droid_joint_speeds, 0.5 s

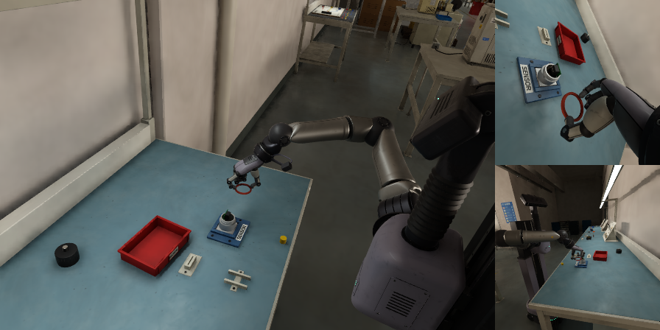R joints 133 61 51 108 -71 -48 -2, 504 -161 893, 1 -2 -100, 75 66 -1, 28, tips 13 12 91, 13 68 92, 5 38 54, -9 36 48. Torso joints 624. Base. Camera 180 600 1515, 32 -77 -54, -89 -44 10

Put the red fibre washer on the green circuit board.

[0.04, -0.56, -0.06, 0.17, -0.67, 0.04, 1.35, 0.83, 0.000, 0.000, 0.000, 0.000, 0.000, 0.000, 0.000, 0.000, 0.000, 0.000, 0.000, 0.000, 0.000, 0.000, 0.000, 0.000]
